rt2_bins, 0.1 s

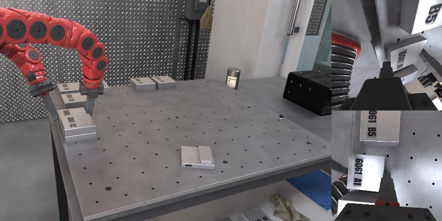R 721 -140 25, 14 22 -96, 70 -71 -6, 0. L 636 -50 22, -15 -56 -81, 67 -67 33, 0. Camera -163 -741 525, 87 28 -41, 34 -94 7

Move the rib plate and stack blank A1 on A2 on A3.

0 128 128 138 128 128 128 251 128 128 137 128 128 129 255
